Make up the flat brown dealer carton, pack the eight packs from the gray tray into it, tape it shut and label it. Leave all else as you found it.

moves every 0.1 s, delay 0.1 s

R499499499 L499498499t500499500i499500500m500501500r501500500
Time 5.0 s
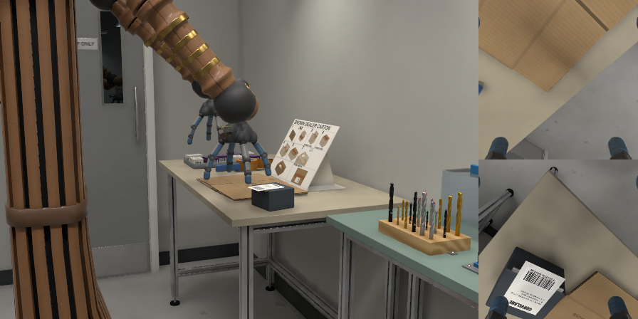C509 R499584676500600500471500596195t500390679i609500679m500609679r391500679e496518572 L473571805500600500530500404196t500610679i610500679m500390679r390500679e470507701

Rt500506500i494500500m500494500r506500500 L499484498t500494500i494500500m500506500r506500500
Rt500512500i489500500m500489500r511500500 L499461498t500489500i488500500m500512500r512500500
Rt500511500i489500500m500489500r511500500 L500447498t500489500i489500500m500511500r511500500e517479505
Rt500508500i489500500m500489500r511500500 L500445499t500492500i489500500m500511500r511500500e528463505
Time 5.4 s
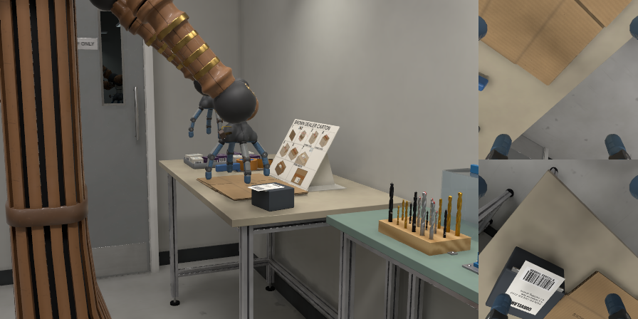C509 R499584676500600500470500596181t500400679i600500679m500600679r400500679e496518572 L473560805500600500529500404181t500601679i600500679m500400679r400500679e472505701

Rt500505500i489500500m500489500r511500500 L500447499t500494500i489500500m500511500r511500500e536449505
Rt500505500i489500500m500489500r511500500 L500449499t500495500i489500500m500511500r511500500e537441504
Rt500506500i489500500m500489500r511500500 L499463498t500494500i489500500m500511500r511500500e526454503
Rt500507500i489500500m500489500r511500500 L499483498t500493500i489500500m500511500r511500500e511478502
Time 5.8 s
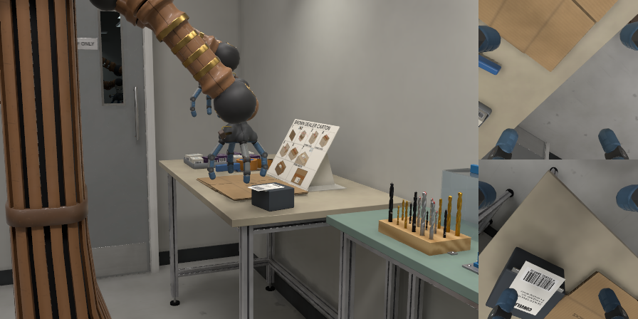C509 R499584676500600500471500596159t500408679i587500679m500587679r413500679e496518572 L473538805501600500529500404159t500592679i587500679m500413679r413500679e486485703

Rt500508500i489500500m500489500r511500500 L498496499t500492500i489500500m500511500r511500500
Rt500508500i489500500m500489500r511500500 Lt500491500i489500500m500511500r511500500
Rt500509500i489500500m500489500r511500500 Lt500491500i488500500m500512500r512500500
Rt500509500i488500500m500488500r512500500 Lt500491500i488500500m500512500r512500500
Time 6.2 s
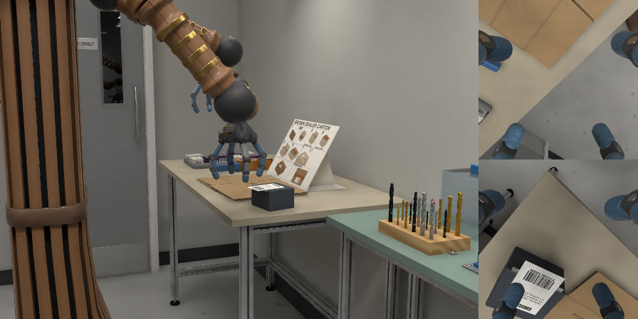C509 R499583676500600500470500596136t500418679i573500679m500573679r427500679e496518572 L473536805500600500530500404135t500581679i573500679m500427679r427500679e489480703

Rt500509500i488500500m500488500r512500500 Lt500491500i488500500m500512500r512500500
R499499497t500509500i488500500m500488500r512500500 L499497497t500491500i488500500m500512500r512500500
R499499497t500511500i487500500m500487500r513500500 L499497497t500489500i488500500m500512500r512500500
Rt500512500i487500500m500487500r513500500 Lt500488500i487500500m500513500r513500500
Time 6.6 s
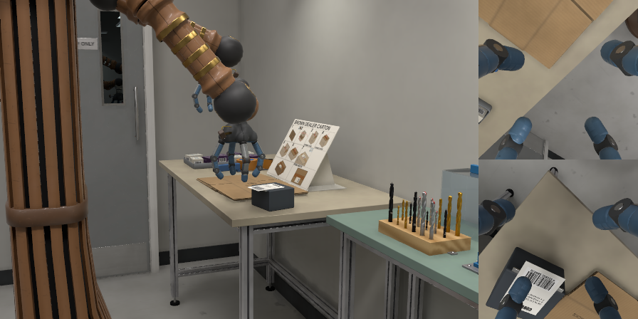C509 R499583676500600500471500596109t500430679i559500679m500559679r441500679e496518572 L473536805500600500530500404108t500569679i558500679m500442679r442500679e489480703

Rt500512500i487500500m500487500r513500500 Lt500488500i487500500m500513500r513500500
Rt500513500i487500500m500487500r513500500 Lt500487500i487500500m500513500r513500500
Rt500513499i487500499m500487499r513500499 Lt500487500i487500500m500513500r513500500
Rt500513499i487500499m500487499r513500499 Lt500487500i487500500m500513500r513500500
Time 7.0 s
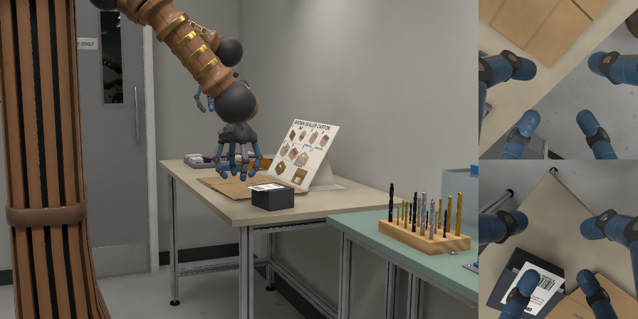C509 R499583676500600500470500596076t500447679i543500679m500543679r457500679e496518572 L473536805500600500530500404076t500553679i542500679m500458679r458500679e489480703

R499499498t500513500i487500500m500487500r513500500 Lt500487499i487500499m500513499r513500499
Rt500512500i488500500m500488500r512500500 Lt500487499i486500499m500514499r514500499
Rt500512500i488500500m500488500r512500500 Lt500488500i487500500m500513500r513500500
Rt500512500i487500500m500487500r513500500 Lt500489500i488500500m500512500r512500500
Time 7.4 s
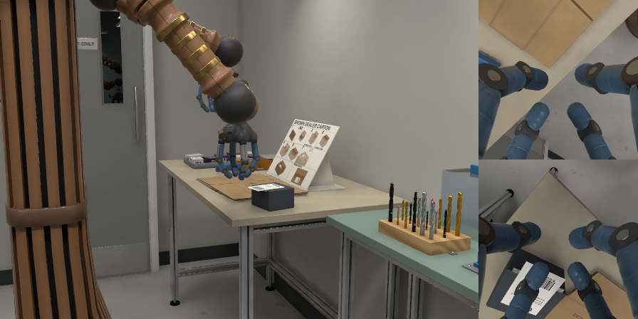C509 R499583676500600500471500596045t500463679i528500679m500528679r472500679e496518572 L473536805500600500530500404043t500536679i526500679m500474679r474500679e489480703

Rt500512500i494500500m500494500r506500500 Lt500488501i494500500m500506500r506500500
R501498496501501500500t500512500i495500499m500495499r505500499 Lt500488500i496500499m500504499r504500499
R509491480502508500500t500503499i494500498m500494498r506500498e511490477 Lt500498499i494500498m500506498r506500498
R517485461504515500500t500501500i498500500m500498500r502500500e520480456 Lt500498500i498500500m500502500r502500500
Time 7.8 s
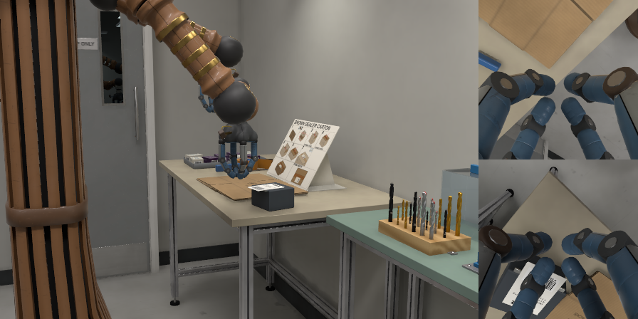C509 R499583674500600501473499596020t500479679i518500679m500518679r482500679e496518571 L473536805500600500530500404019t500521679i518500679m500482679r482500679e489480703

R522481451505518500500t500505500e510486445 Lt500497499i497500499m500503499r503500499
R522480449505519501500t500510496i488500493m500488493r512500493e493497445 Lt500488495i488500493m500512493r512500493
R522480450504519501500t500501500i501500500m500501500r499500500e484502449 Lt500497500i501500500m500499500r499500500
R522480451504519501500t500500501i503500501m500503501r497500501e480502452 Lt500498499i497500498m500503498r503500498
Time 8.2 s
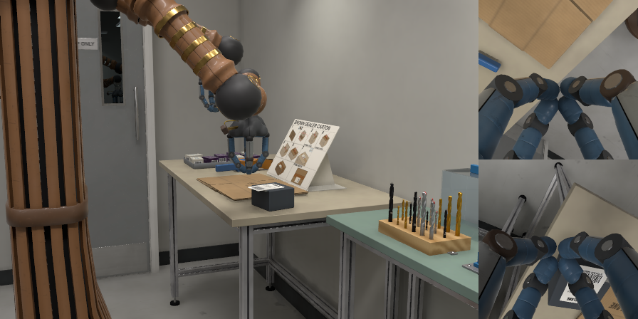C509 R509575654501600509500491600007t500485677i511500676m500512676r489500676e498514548 L473536804500600500530500404007t500515676i511501676m500489676r489501676e489480703

R521481452504519501500e478501454 Lt500503502i505499502m500495502r495499502
R522481452504519502500m500502501r498500501 Lt500501501i504500502m500496502r496500502
R522481451504519502500
R522481451505519503500 Li502500501r498500501
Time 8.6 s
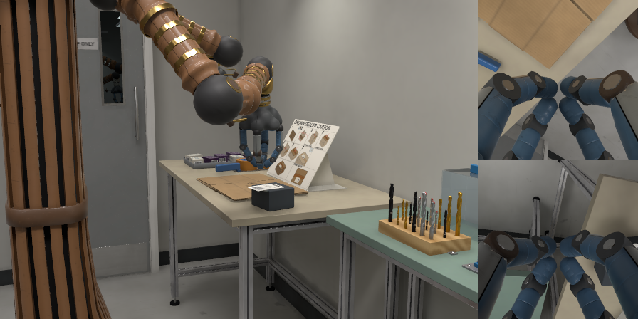C509 R519566634503599516528484595014t500483679i516500678m500516678r484500678e487515527 L473536805500600500530500404013t500517678i516500678m500484678r484500678e489480703

R522481451505519503500
R522480451505519503500
R522480452505519503500
R521481453505518504500
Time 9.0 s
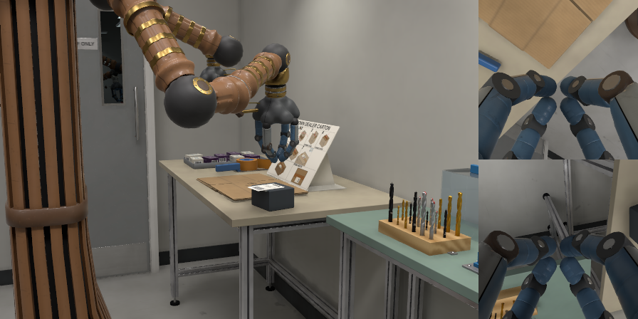C509 R529558613504597523555478581014t500483679i516500678m500517679r484500679e474515512 L473536804500600500530500404014t500517679i517500679m500483679r483500679e489480703

R521482454505518504500
R520482455504518504500
R519483458504516504500e489495487
R517484463504514503500e492494489
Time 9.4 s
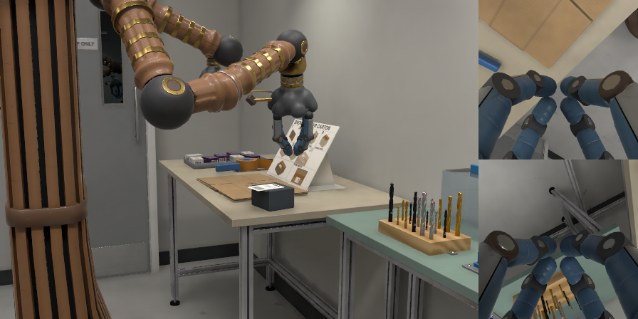C509 R538550593506595530576477561014t500483679i516500678m500517679r484500679e463515504 L473536804500600500530500404014t500517679i517500679m500483679r483500679e489480703

R510490477503509502500
R502497492
hold
R498499502
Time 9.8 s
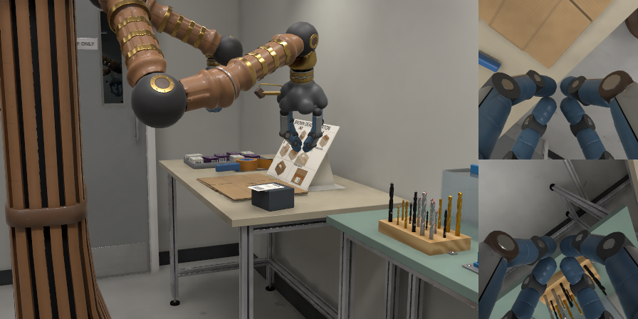C509 R542546584506594533583476551014t500483679i516500678m500517679r484500679e459514501 L473536804500600500530500404014t500517679i517500679m500483679r483500679e489480703

hold
hold
hold
R498499502 L497500501
hold
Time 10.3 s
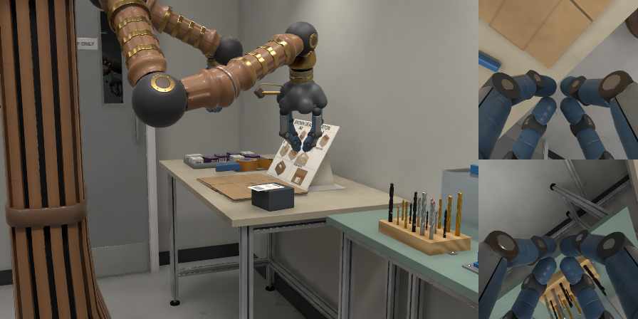C509 R542546585507594532582477551014t500483679i516500678m500517679r484500679e459513501 L473536804500600500530500404014t500517679i517500679m500483679r483500679e489480703

hold
L499500501
hold
hold
hold
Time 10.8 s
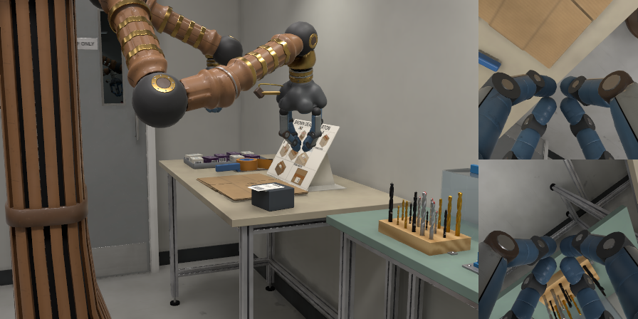C509 R542546585507594532582477552014t500483679i516500678m500517679r484500679e460514501 L473536805500600500530500404014t500517679i517500679m500483679r483500679e489480704

L497500499500501501500
R498499500 L496501498500502502500
L496502497500503502500
L495502496500504503500e500503494
L494503495501504504500e500503492
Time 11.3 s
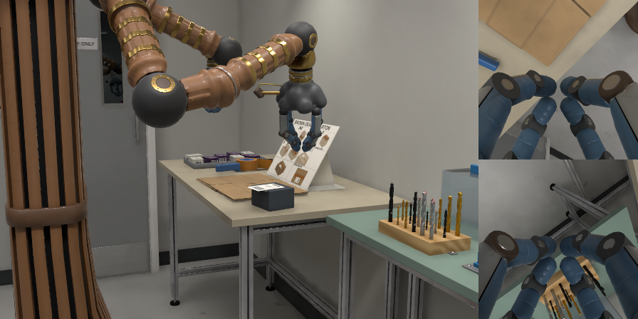C509 R542546585507594532582477551014t500483679i516500678m500517679r484500679e459514501 L472536804498600500527501404014t500517679i517500679m500483679r483500679e488481703

L494503494501505505500e499505491
L492503493500506506500e498506491
L491503493500508507500e498507491
L490503493500508508500e498508489
